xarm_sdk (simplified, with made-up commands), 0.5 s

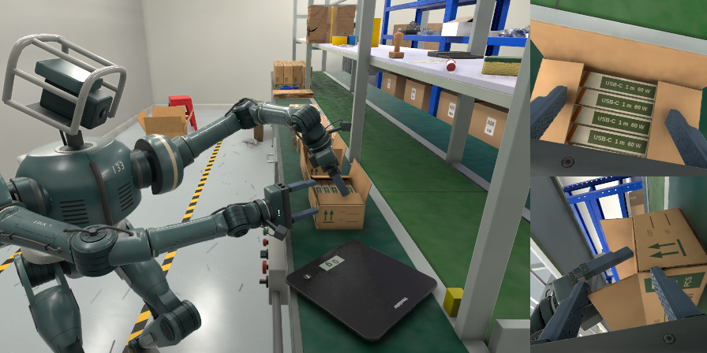R 501 387 847, 35 93 10, 8 8 -99, 69. L 497 521 852, 31 40 -86, 70 -71 -8, 110. Camera 1005 -286 1241, -66 66 -37, 71 71 0
right.set_servo_cartesian([501.1, 386.9, 847.5, -84.2, -2.5, -21.0])
right.set_gripper_position(533)
left.set_servo_cartesian([496.7, 520.6, 851.9, -174.7, -30.2, 41.9])
left.set_gripper_position(850)

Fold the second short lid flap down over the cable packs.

right.set_servo_cartesian([503.9, 387.9, 841.6, -85.0, -2.5, -21.3])
right.set_gripper_position(525)
left.set_servo_cartesian([494.1, 523.5, 844.3, -180.0, -30.4, 44.6])
